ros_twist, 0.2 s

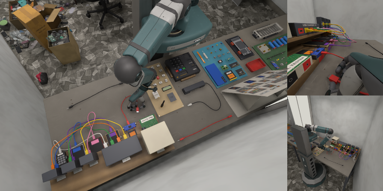R 276 -262 803, 66 -13 -74, -11 -99 7, 17, tips 17 25 107, 17 69 108, 7 44 75. Base. Camera 520 -355 1690, -33 18 -93, 40 92 3

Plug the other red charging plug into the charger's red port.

twist: {linear: {x: -0.001, y: 0.000, z: -0.010}, angular: {x: 0.00, y: 0.00, z: 0.00}}
gripper: {position: 0.017}
thumb: {thumb_x: 0.000, thumb_y: 0.000, thumb_z: 0.000}
index: {index_x: 0.000, index_y: 0.000, index_z: 0.000}
middle: {middle_x: 0.000, middle_y: 0.000, middle_z: 0.000}
cmd_vel: {linear: {x: 0.000, y: 0.000}, angular: {z: 0.00}}
